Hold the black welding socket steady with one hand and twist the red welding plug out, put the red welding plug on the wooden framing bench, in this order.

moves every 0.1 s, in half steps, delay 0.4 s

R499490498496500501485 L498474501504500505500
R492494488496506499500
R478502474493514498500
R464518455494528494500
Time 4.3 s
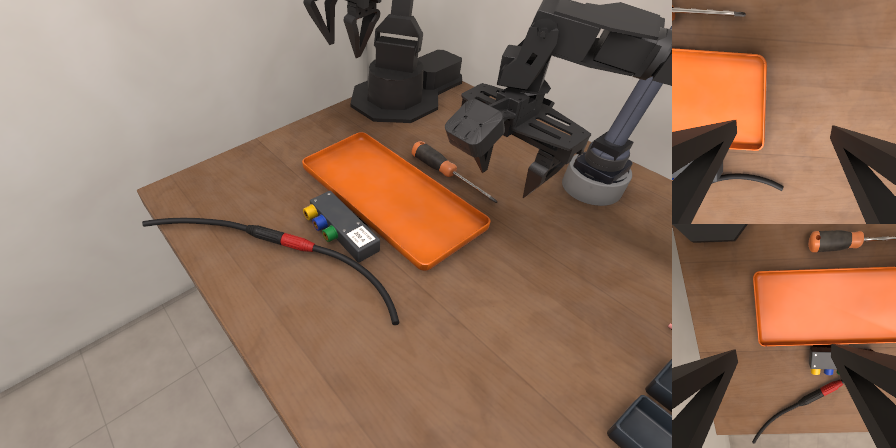C546 R500578423501600502559501419066 L551600361502600499558498419066

R448534442493538492500
R441546432494544487500
R437552427495548487500
R437552427495548485500
R437554428497548484500
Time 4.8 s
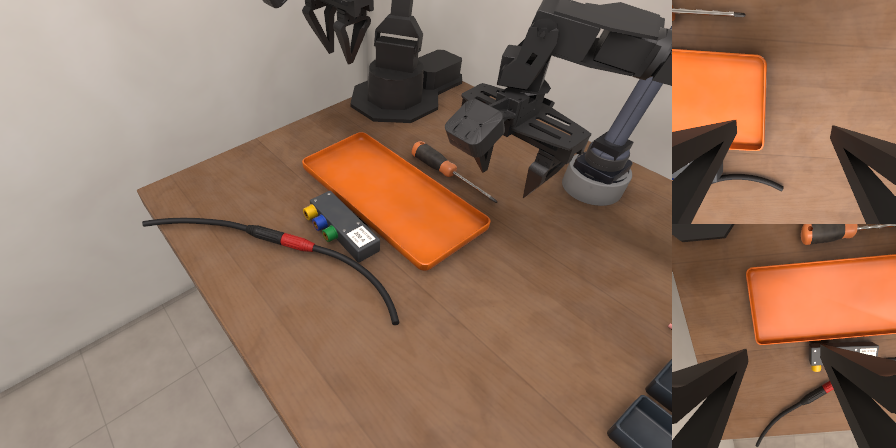C546 R497581419503600501552499415051 L551600361502600499558498419066

R435554429495548485500
R435554429495548487500
R434552425495548487500
R435552423495548487500
R435554421495548485500
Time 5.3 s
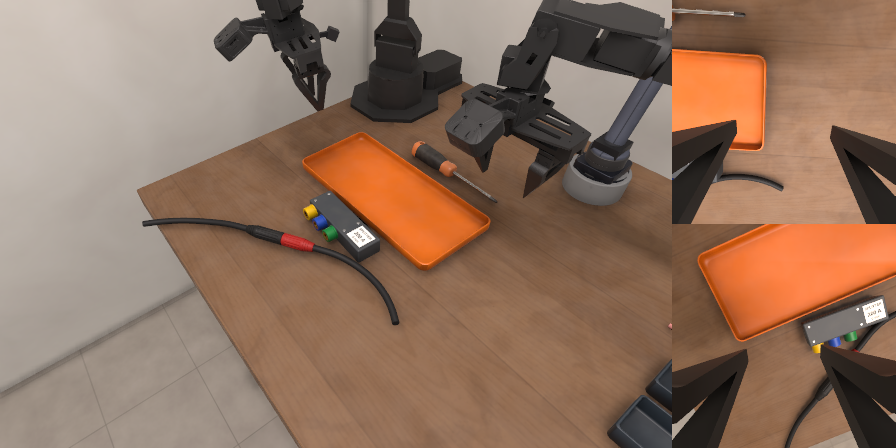C546 R486594406514599498523495403051 L551600361502600499558498419066

R433554422495548485500
R431556422495548485500
R429560423495548485500
R435556429495544487500
R443548437496536489500
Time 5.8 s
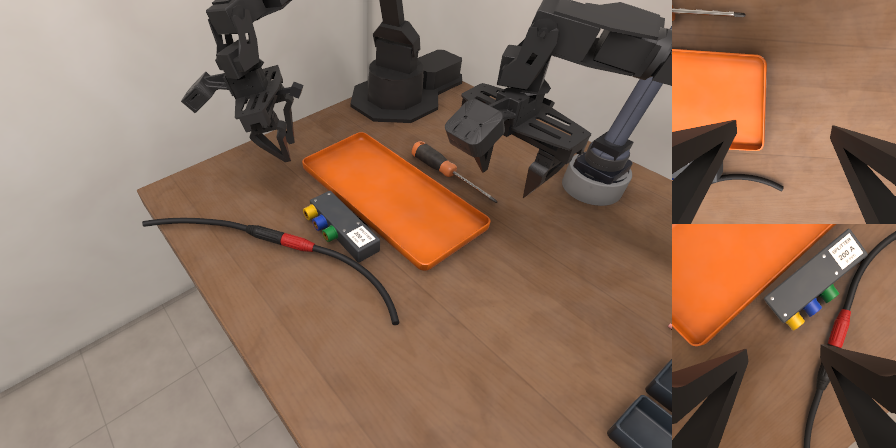C546 R475607392523597493489495401051 L551600361502600499558498419066

R458528453496526493500
R473508469
hold
hold
R491484492
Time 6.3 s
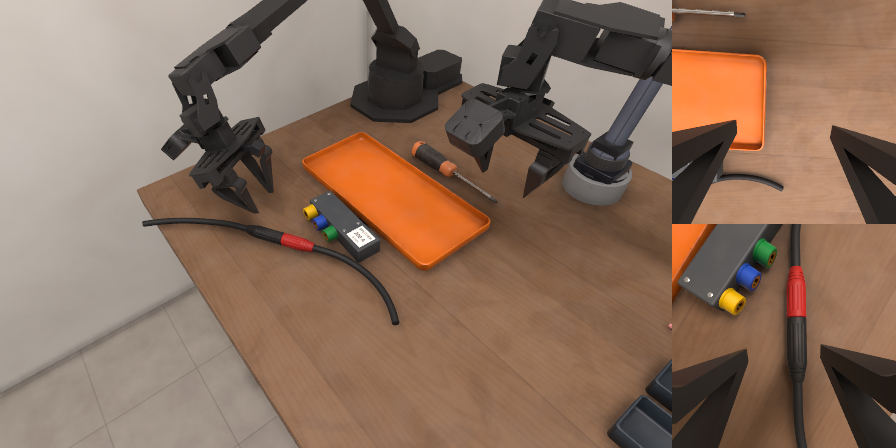C546 R464622380531594485461499408051 L551600361502600499558498419066

R492498496
R492516501496500501500
R492536503497500499500
R491548503
R488546502497500499500
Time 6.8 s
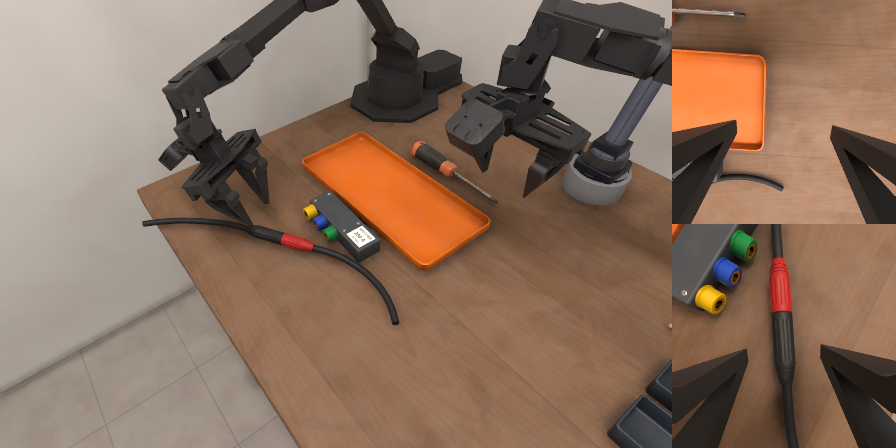C546 R462624377531594484457499409051 L551600361502600499558498419066

R490540501497500499484
R492530501
R494520500
R494508500
hold
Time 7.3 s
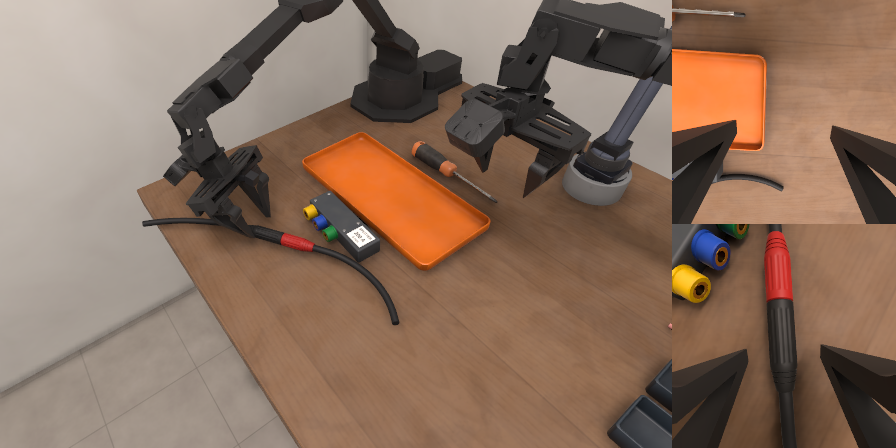C546 R461633378532593484458499409051 L551600361502600499558498419066

hold
R493490498496502501465
hold
hold
hold
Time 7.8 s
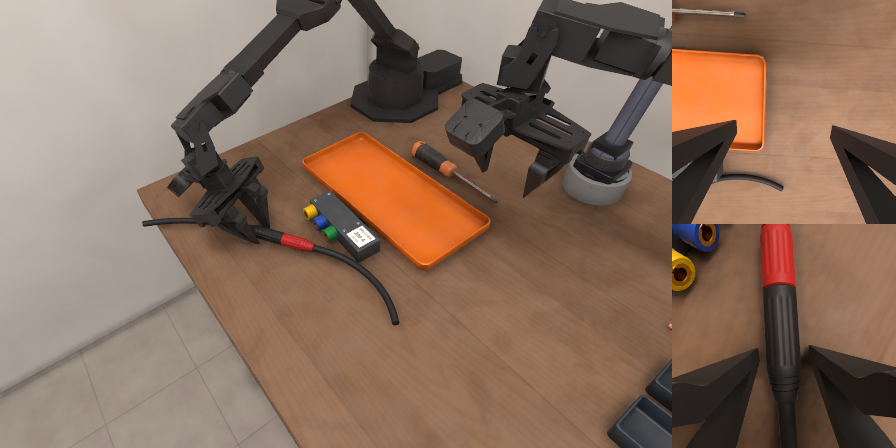C546 R461638378533593484458500409035 L551600361502600499558498419066

hold
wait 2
R494490494
hold
hold
R499458484490498508500 L490474495497506510485
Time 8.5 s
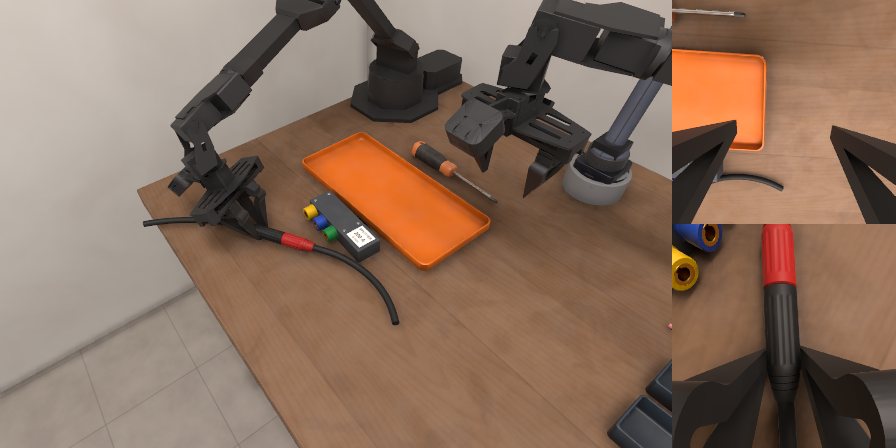C546 R461638378534593484458500409021 L551600361502600499558498419066

R505424471484496510500 L481476488490512514500
R510392456477494512500 L471482478482520517500
R519364445470492512500 L465494472474524515500
R529360431462490513500 L464498468469526515500
R539368421456488515500 L464498464467526514500
R545384410450488515500 L464494462464526512500
R554396405446488516500 L461490460464526512500
R560410403446488514500 L464488462463524510500
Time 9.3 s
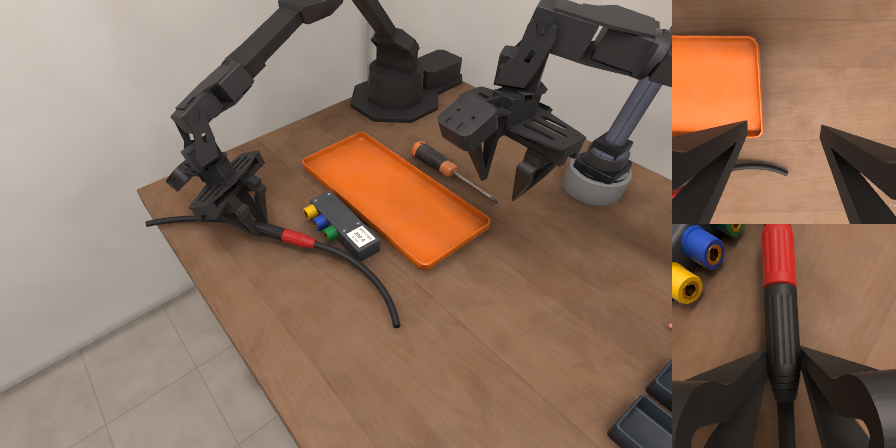C546 R462632376532593481459495409020 L548600358497599490552493415051

R562416403444488515500 L466486463463524510500
R560420403444488515500 L468482462463524509500
R559426406443488513500 L469480464460524507500
R558440404447488512500 L469476466460522507500
R557452402449490511500 L471474470460520505500
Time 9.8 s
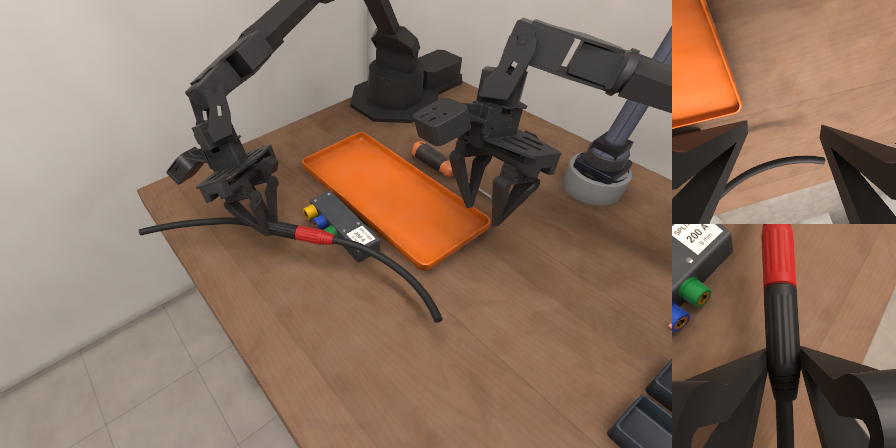C546 R470619361528587460467469411020 L541603349489594467536473411051

R557452400449490511500 L474470473461520503500
R559456400448490509500 L476466474461520503500
R557454400448488509500 L480462473461518503500
R557446400446490510500 L480460473458516502500
R554440399446490510500 L480454471459518504500
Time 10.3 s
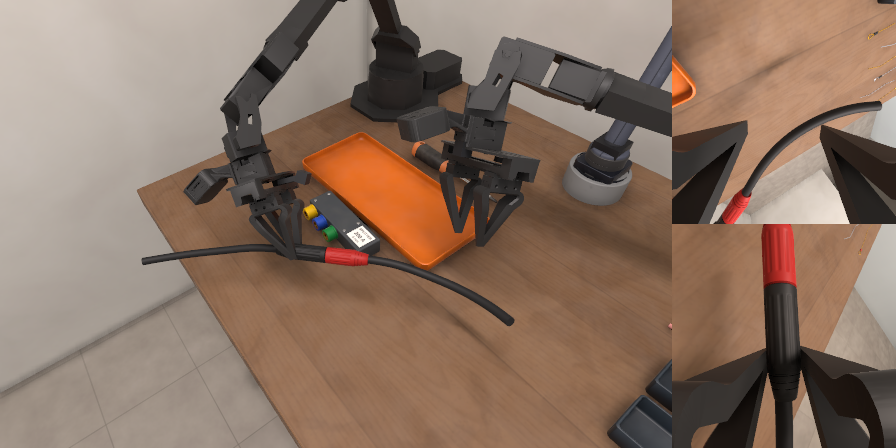C546 R481614344527572437479440423020 L535604341481581445523449417051

R554438403446490510500 L480446471460520505500
R549440414454492507500 L478450465460522505500
R541442429460494505500 L472444461462524507500
R527446450471496502500 L467444460463524510500
L464448457463522510500
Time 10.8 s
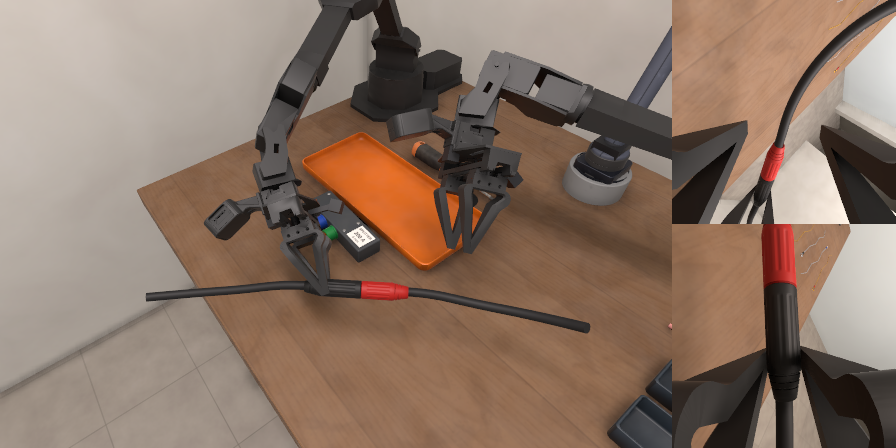C546 R492612326529552420491418444020 L530601335474564428511428432051

L469450458468520511500
L474450462474516511500
L482448472485510512500
hold
hold
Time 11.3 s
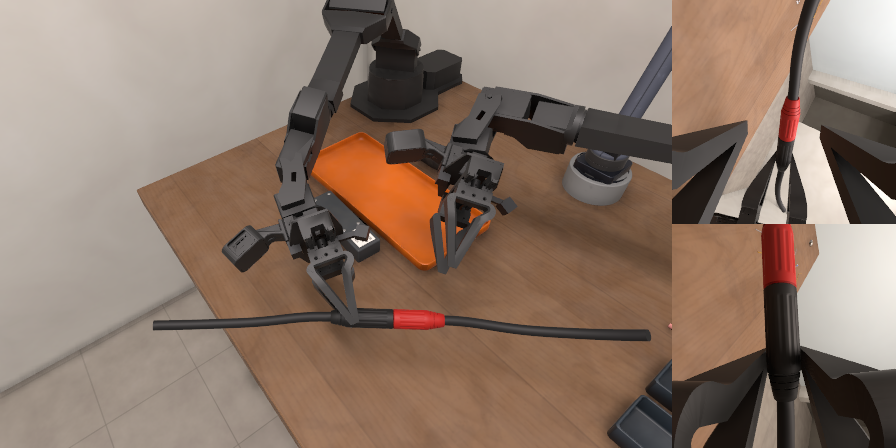C546 R499609315531537413497408460020 L526601329464545418502413451051

hold
L496454482
L493462473502502512500
L488470458
L482476447501504510500
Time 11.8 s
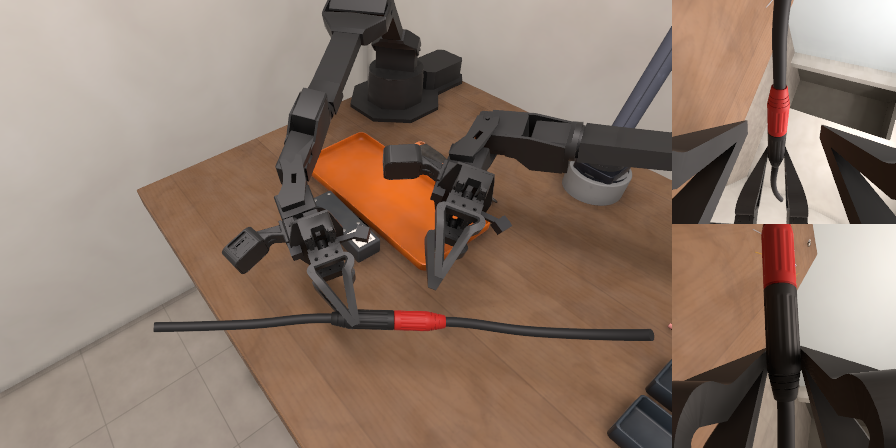C546 R500609315531536412496408461020 L522601325456532416498406466051

L479482446501502508500
L477486451501502508484
L481484462500500506500
L484486472
L490486482
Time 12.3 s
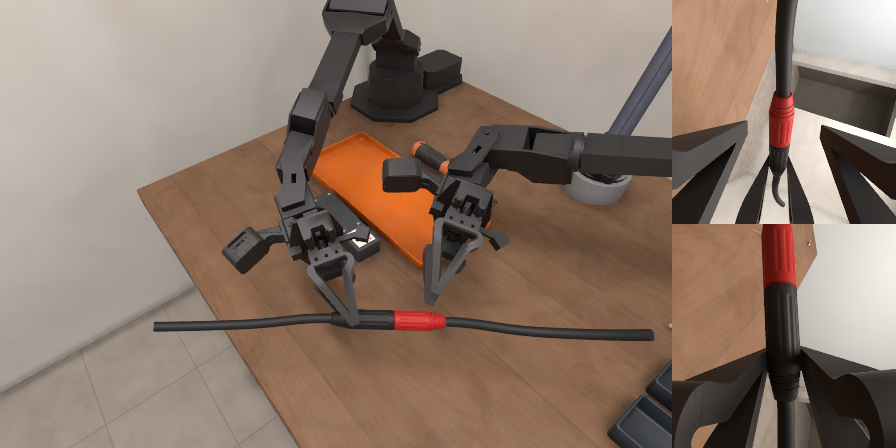C546 R500609315531536412496408461020 L520604321454531417498406466051

L494486489499500504500
hold
L496484493499500504465
hold
hold
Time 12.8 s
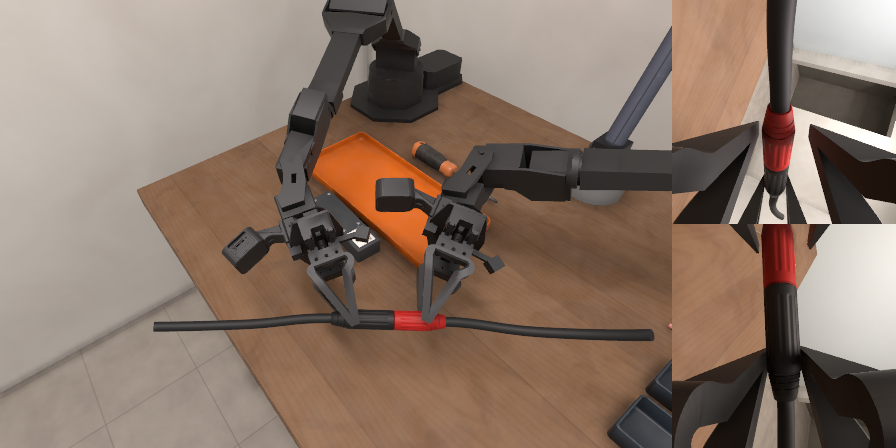C546 R500609315531536412496408461020 L517606314454531417498406466035

hold
L497480492
hold
hold
hold
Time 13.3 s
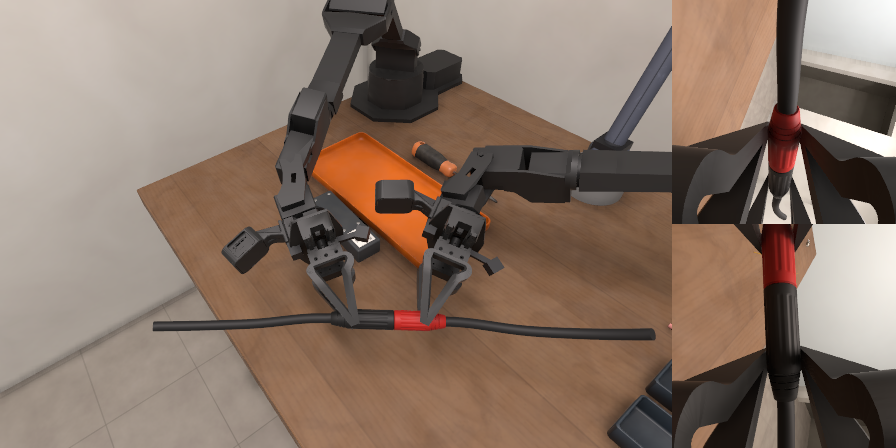C546 R499609314531536412496408461020 L517607315453531417498406466021

L497466492510498505500
L497456492521500506500
L497454491535500505500
L497450491546500503500
L497452491550500504500
L497452491552500503500
L496452493553502505500
L496454493553502505500
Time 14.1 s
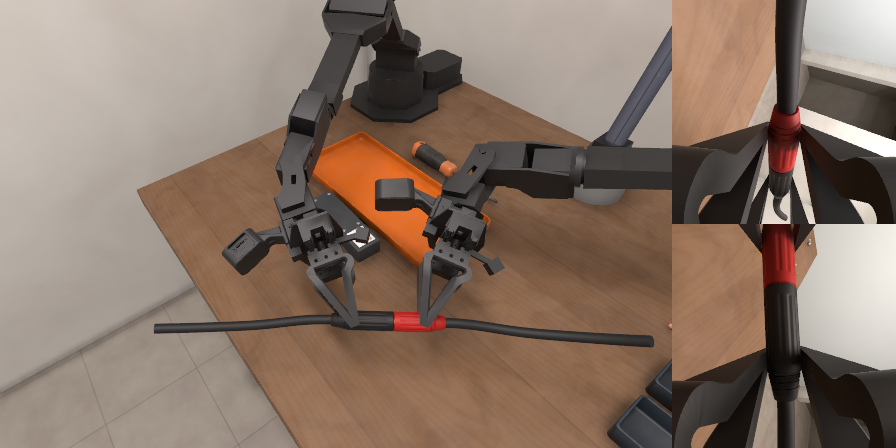C546 R499610314531536412496408461020 L517607314454540421496410457020

L497454492553502505500
L497454492550500504500
L497452492538500506500
hold
hold
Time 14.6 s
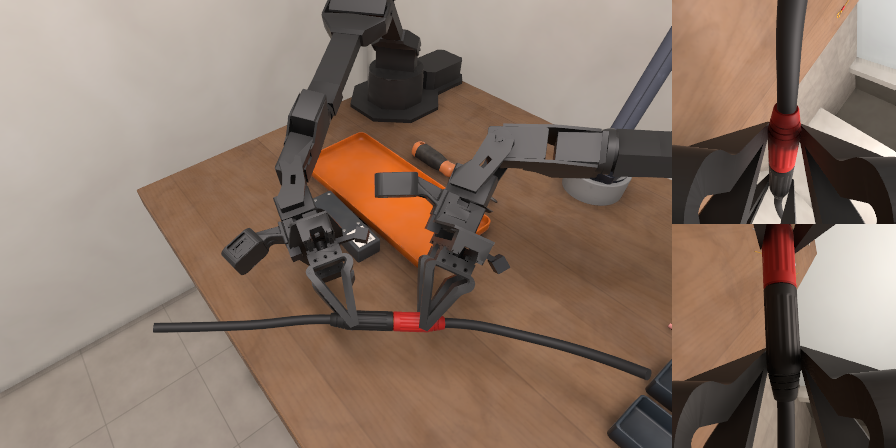C546 R499610314531536412496408461020 L517608314456565438493429430020

hold
L496450493513500508500
L496452493522500507500
L496454495534502507500
L496454495542502507500
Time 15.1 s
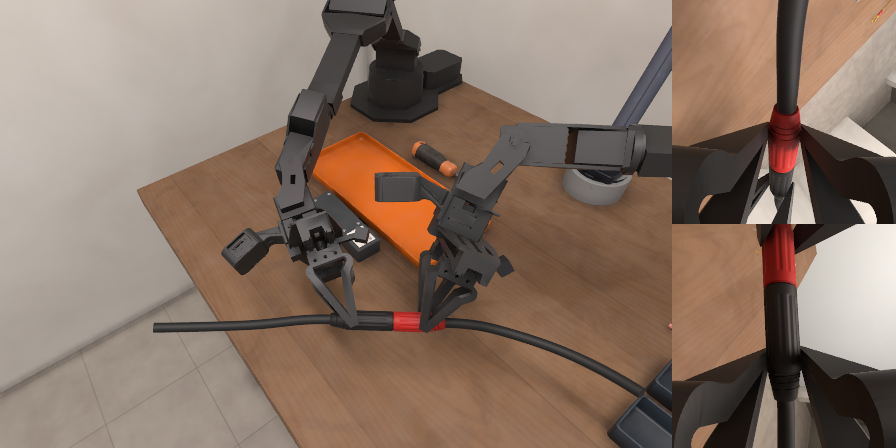C546 R499610314531536412496408461020 L517608314457576451492443418020

L497454497548502505500
L497454497550502504500
R501454491 L497454499553502505500
L500454500553502505500
R500454494 L502454499553502505500
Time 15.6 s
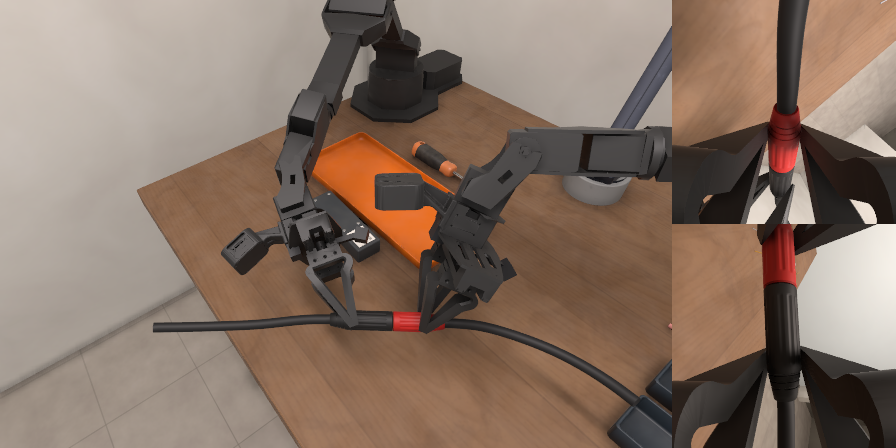C546 R499610314531536412496408461020 L517609314458584465491458410020

R496456495 L504454501551502506500
R494456494 L504454501551502506500
R490458495 L504454501551502506500
R484458495 L507454502552502503500
R480458496 L507456502552500503500
